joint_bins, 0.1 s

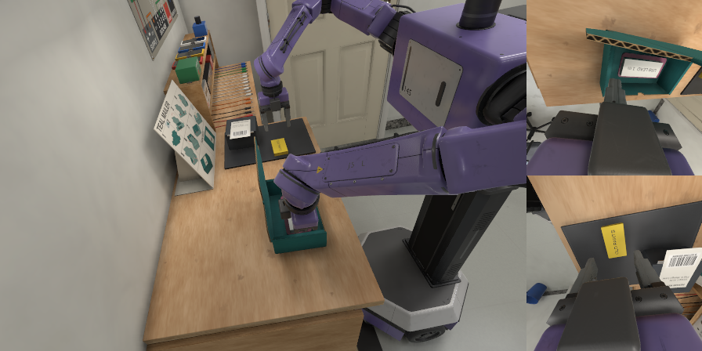R joints 127 53 44 112 -52 -81 -19, 470 -254 114, 0 0 -100, 100 -1 0, 68. L joints 131 41 35 107 -34 -59 48, 487 183 110, -1 -27 -96, -5 -96 27, 0. Torso joints 773. Base. Camera 552 579 642, 0 -74 -67, -98 13 -15

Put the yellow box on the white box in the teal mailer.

120 125 126 126 119 138 126 184 128 128 128 128 128 128 128 1 128 128 128 128
